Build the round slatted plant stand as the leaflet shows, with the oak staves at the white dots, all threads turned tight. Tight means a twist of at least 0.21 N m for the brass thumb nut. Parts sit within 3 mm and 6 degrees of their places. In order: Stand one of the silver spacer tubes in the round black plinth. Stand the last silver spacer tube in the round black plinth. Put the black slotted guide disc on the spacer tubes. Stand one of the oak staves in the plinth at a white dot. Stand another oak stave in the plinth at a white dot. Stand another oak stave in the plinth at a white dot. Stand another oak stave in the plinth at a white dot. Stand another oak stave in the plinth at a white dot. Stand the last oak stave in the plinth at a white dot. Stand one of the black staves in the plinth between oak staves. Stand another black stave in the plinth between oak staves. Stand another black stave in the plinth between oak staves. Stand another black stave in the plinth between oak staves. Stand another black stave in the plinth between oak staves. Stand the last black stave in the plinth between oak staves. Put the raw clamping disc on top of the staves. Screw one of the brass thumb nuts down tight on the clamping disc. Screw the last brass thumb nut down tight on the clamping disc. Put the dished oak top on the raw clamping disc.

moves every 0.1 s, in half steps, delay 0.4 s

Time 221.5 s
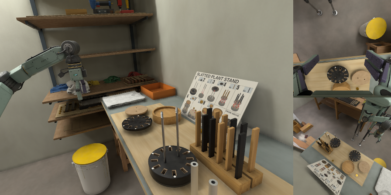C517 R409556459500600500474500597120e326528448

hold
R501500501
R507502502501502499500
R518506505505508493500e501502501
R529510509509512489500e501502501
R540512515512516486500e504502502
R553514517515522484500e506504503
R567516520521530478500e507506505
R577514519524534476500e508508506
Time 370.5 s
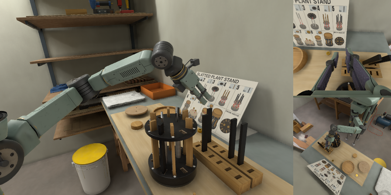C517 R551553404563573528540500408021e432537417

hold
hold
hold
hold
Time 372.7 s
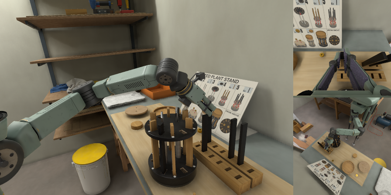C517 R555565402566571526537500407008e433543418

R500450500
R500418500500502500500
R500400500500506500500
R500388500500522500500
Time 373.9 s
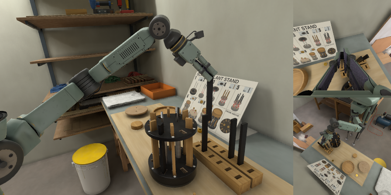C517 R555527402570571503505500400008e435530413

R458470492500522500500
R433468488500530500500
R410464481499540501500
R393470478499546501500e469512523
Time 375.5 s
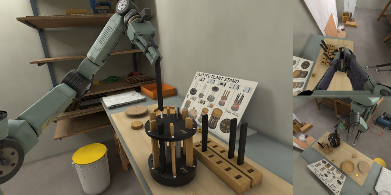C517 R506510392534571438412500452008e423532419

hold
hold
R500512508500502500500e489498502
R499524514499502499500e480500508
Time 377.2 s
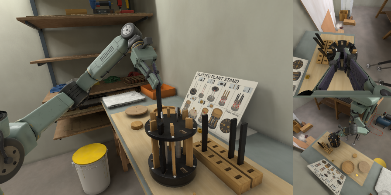C517 R506533394533570437411500454008e415544425

R501558499
R500546500
R500536500500500500510
R501522501500500500508
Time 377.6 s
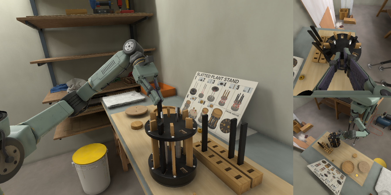C517 R506549394533570437411500454008e411555427

hold
R500500500
hold
hold
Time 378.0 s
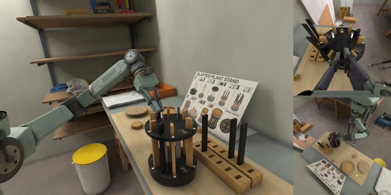C517 R506557394532570437411500454010e409562427

R500478500
R500458500500500500505
R504452499500496503500
R511462498503490506500
R523470495505478509500
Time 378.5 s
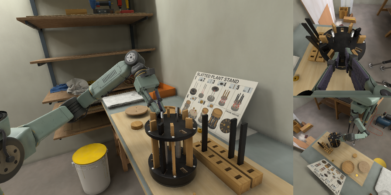C517 R506558394533570437411500454016e409562427

R534478493508468512500
R544484492509458513500
R548486494509452513500
R550488493508450512500
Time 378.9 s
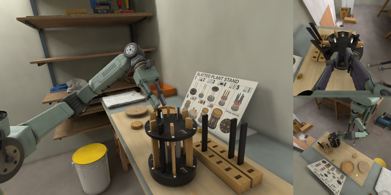C517 R507550394533571438412499452021e411556427

R549492491507452510500
R547494492507456507500
R538496495505462506500
R529500496504470504500
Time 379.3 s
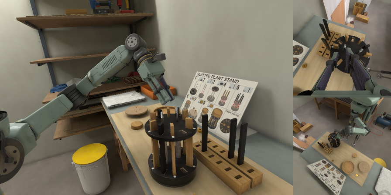C517 R516545392541578453430495429021e413545425

R524500497504474502500
R531504496504468502500
R539506492504460502500
R544514492504452499500
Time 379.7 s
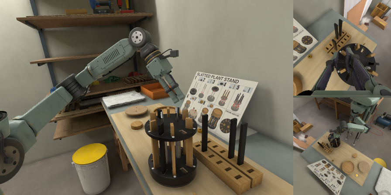C517 R525544391548583471456494411021e416535422

R544518495504450499500e529480482
R544524495504450496500e542498484
R544528492505448493500e548508484
R537530493505452493500e542502484
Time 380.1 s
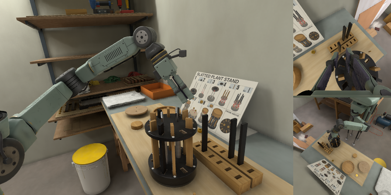C517 R532545390551584485478496403021e419528419

R531528496503458494500
R523528498502470496500
R513528499502482496500
R504518499
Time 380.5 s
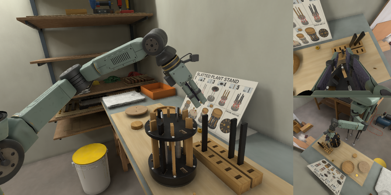C517 R541550388555583507514499401021e427526415

hold
R500500500
hold
hold
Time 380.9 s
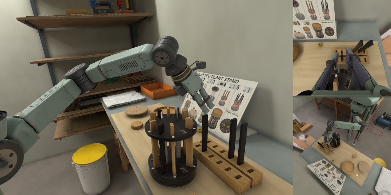C517 R546556388554581521537500407021e433525412

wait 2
R500518500500498500500
R499536501
R499544501
R500540500
R499524499
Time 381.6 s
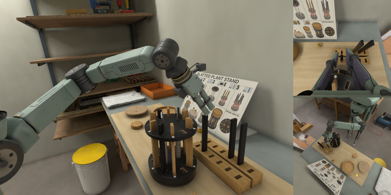C517 R546556388555581522537500407021e433525413

R499510499
R500500500
R500500500500500500479
R500500500
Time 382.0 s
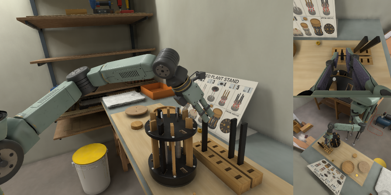C517 R546564388554581522538500407021e433528414

hold
hold
hold
hold
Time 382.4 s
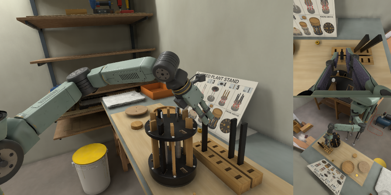C517 R546565388555581522538500407019e432529414

hold
hold
hold
hold
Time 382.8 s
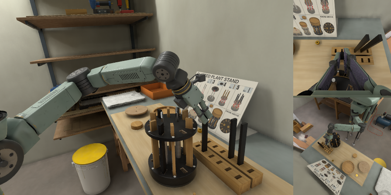C517 R546565388555581522538500407009e432529414

R500478500
R500452500
R501422499e509480486
R501402499500502500500e516488485
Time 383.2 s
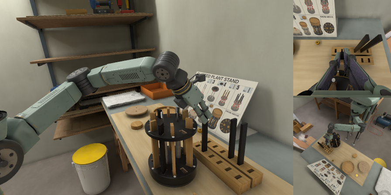C517 R546565388555581522538500407008e432529414

R501394501500512500500e512484486
R500394503500522500500e505480487
R497408511500522500500e507496493
R489424524500518500500e504504499
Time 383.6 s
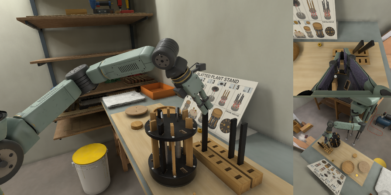C517 R546554388555581522537500407008e433526413

R479438549500514500500e490500507
R468442569501510499500
R459438583501508499500
R453440583500508500500
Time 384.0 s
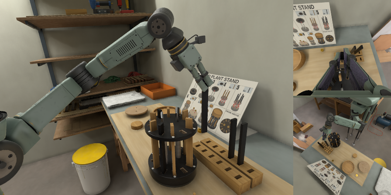C517 R545533389557581514525500403008e435523410

R438446572500508500500
R422454557500508500500
R406468534501510501500
R393480513501510501500
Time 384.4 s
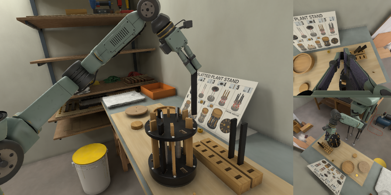C517 R538520404558581510517500401008e431522412

R388494493500508500500
R388498480499508501500
R394502461499510501500
R407502439500510503500
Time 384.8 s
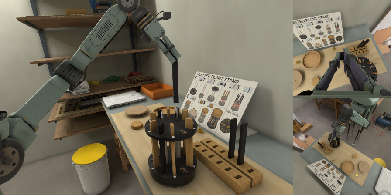C517 R521512414559581506510500401008e419521416

R428502417498510504500
R451502401498510504500
R468502394499510501500
R487502399499508501500
